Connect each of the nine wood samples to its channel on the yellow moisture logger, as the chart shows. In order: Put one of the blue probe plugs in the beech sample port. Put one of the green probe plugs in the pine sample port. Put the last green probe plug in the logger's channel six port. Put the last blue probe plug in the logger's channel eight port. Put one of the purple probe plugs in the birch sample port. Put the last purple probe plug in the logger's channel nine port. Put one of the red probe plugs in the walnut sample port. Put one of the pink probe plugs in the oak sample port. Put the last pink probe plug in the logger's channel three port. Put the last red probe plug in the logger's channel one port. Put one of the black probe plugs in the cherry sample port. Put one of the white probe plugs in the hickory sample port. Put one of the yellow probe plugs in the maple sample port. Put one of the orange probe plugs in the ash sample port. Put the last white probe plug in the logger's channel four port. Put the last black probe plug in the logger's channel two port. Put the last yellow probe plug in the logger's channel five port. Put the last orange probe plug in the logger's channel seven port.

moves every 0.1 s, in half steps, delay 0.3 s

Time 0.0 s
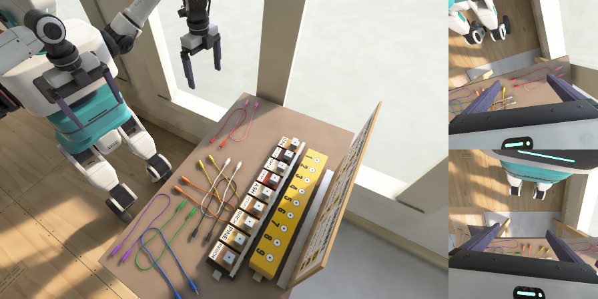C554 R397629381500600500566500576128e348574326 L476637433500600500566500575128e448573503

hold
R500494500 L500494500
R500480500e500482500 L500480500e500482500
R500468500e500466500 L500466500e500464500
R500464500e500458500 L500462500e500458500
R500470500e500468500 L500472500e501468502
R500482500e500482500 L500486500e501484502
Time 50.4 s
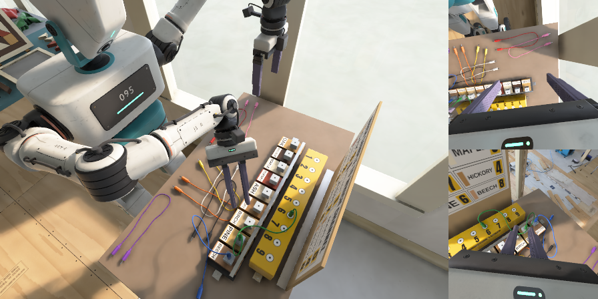C554 R503655314511577437401501483028e444590303 L529629412500600500554500584128e491564477

R457506491520558496500e486496473
R459506490520558494503e483506464
R461506491519558492500e477508456
R465506489518558491500e472508451
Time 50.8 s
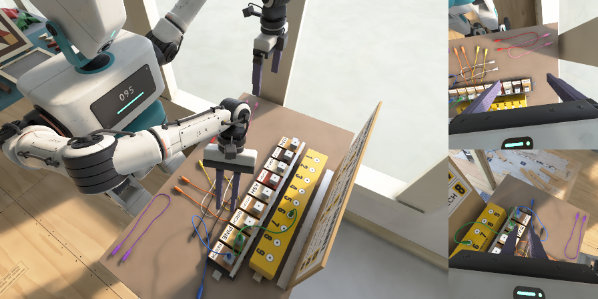C554 R492656312487586451404501527028e442583304 L529628412500600500554500584128e491564477

R469506489516558487500e468508449
R473506487515558485500e463506447
R476506485512558485500e457502448
R478504484512558485500e453500450
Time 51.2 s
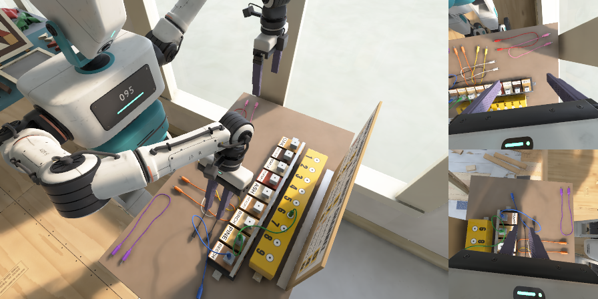C554 R484657310476593472425500566031e437585294 L529628412500600500554500584128e491564477

R482504483509558484500e447500451
R486504478506558481500e446500454
R488504477505558479500e445500456
R491502475503558480500e444498462
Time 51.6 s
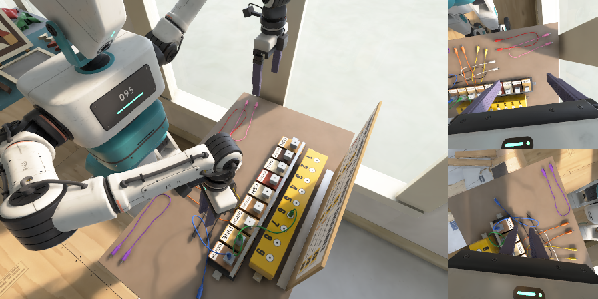C554 R479659307479597491460500592031e427585283 L529629412500600500554500584128e491564477

R493504474501558481500e447498467
R496504471499558480500e449496472
R498504467496558480500
R500502466494558480500
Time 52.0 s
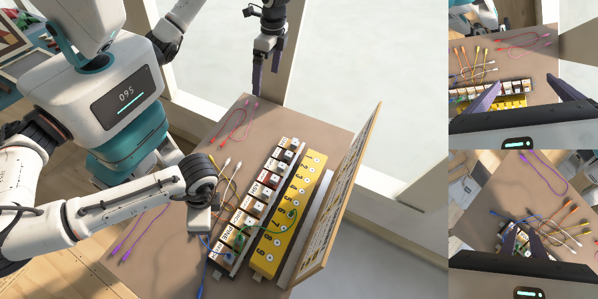C554 R477659302493600500503500600031e415585273 L529629412500600500554500584128e491564477

R499502464492558484500
R500504462490558485500
R502504461487558484500e481486499
R499506460485558485503
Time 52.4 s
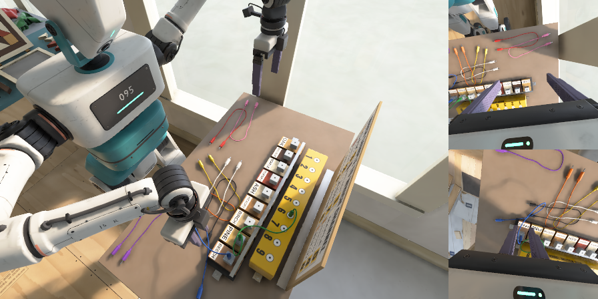C554 R477660294507600497546500589031e404584268 L529628412500600500554500584128e491564477

R498508458485558488500
R495512457483558489500
R495518457482558491500
R494524458482558491500e533494516
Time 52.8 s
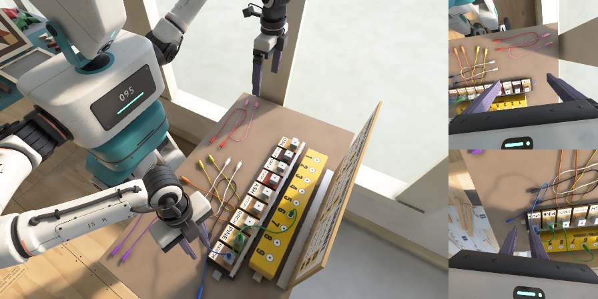C554 R477661286514597482579500561031e400582267 L529629412500600500554500584128e491564477

R494538458481558494500
R493552456480558497500
R491572462481552499500
R491584466484542499500
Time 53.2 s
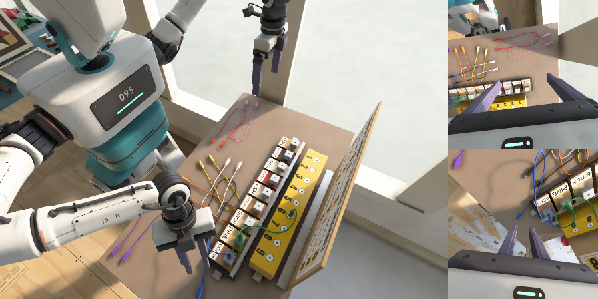C554 R476666276508593464598500521034e404581269 L529628412500600500554500584128e491564477

R493576474489530501500
R495554482492522502500e532530513
R497528490496512500500
hold
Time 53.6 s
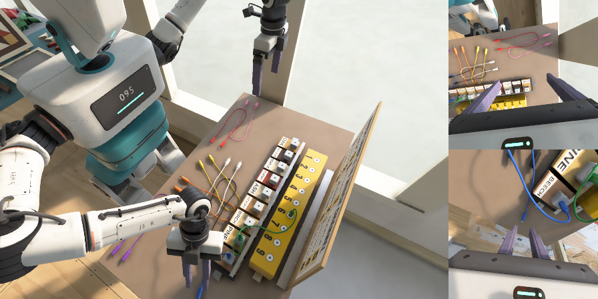C554 R474682268493588452599500485034e416588273 L529629412500600500554500584128e491564477

hold
hold
R500512500500502500500e497518495
R502526499500506500500e502536495
